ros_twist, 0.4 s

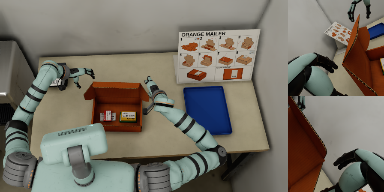R 500 -198 254, 35 10 -93, 86 35 36, 59, tips 13 5 106, 18 76 106, 3 78 105. L 537 103 225, -5 -30 -95, -62 75 -21, 66, tips 13 0 104, 18 -78 105, 3 -79 106. Base. Camera -238 -185 1572, 47 1 -88, 6 -100 3

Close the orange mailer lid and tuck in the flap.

right_twist: {linear: {x: 0.074, y: -0.037, z: -0.026}, angular: {x: -0.11, y: 0.47, z: 0.98}}
right_gripper: {position: 0.066}
right_thumb: {thumb_x: 0.000, thumb_y: 0.005, thumb_z: 0.000}
right_index: {index_x: 0.000, index_y: -0.002, index_z: 0.002}
right_middle: {middle_x: 0.000, middle_y: 0.000, middle_z: 0.000}
left_twist: {linear: {x: -0.003, y: -0.012, z: -0.014}, angular: {x: -0.16, y: 0.11, z: 0.00}}
left_gripper: {position: 0.066}
left_thumb: {thumb_x: 0.000, thumb_y: 0.000, thumb_z: 0.000}
left_index: {index_x: 0.000, index_y: 0.000, index_z: 0.000}
left_middle: {middle_x: 0.000, middle_y: 0.000, middle_z: 0.000}
cmd_vel: {linear: {x: 0.000, y: 0.000}, angular: {z: 0.000}}
